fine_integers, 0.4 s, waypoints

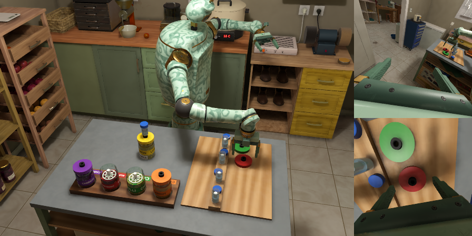R 491 -441 66, 0 -1 -100, 98 19 -1, 98. L 433 375 266, 61 -72 -34, -76 -65 1, 110. Base. Camera 689 -1646 1125, -34 74 -58, 92 39 -3
49115,-44124,6556,19998,24207,-144,9800,43336,37543,26568,20305,-9306,14167,11000,0,0,0

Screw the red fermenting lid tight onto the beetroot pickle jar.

48816,-44398,2643,20019,24239,-38,9800,43345,37538,26565,20305,-9305,14166,11000,10,-5,0
